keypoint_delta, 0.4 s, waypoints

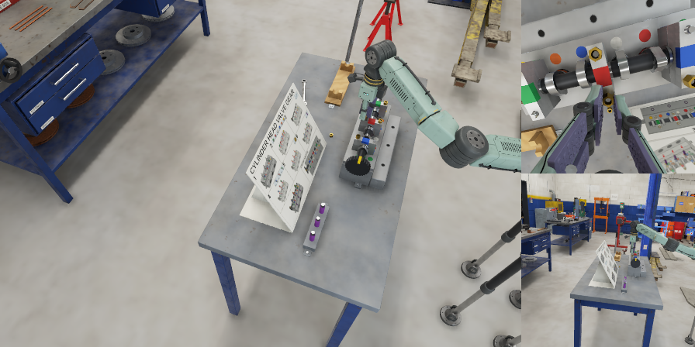R 343 928 959, 0 100 0, -59 0 -81, 13. Base. Camera 1107, -2 80 60, 100 3 0

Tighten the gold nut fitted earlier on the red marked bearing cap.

R500500499510500512491500488
